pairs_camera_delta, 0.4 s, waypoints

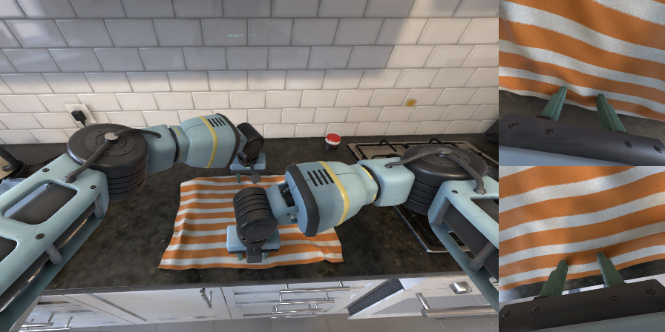R 8 229 473, 0 70 71, 100 -3 4, 52. L -6 48 674, -1 59 81, -100 2 -3, 52. Base. Head 0 42. Camera 1411, 0 -74 -67

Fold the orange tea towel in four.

R: position x=+0 y=+1 z=+1 rotation rx=-0.1 ry=+0.0 rz=+0.0 grip=-6 | L: position x=+0 y=+2 z=+2 rotation rx=+0.1 ry=+0.1 rz=-0.2 grip=-6
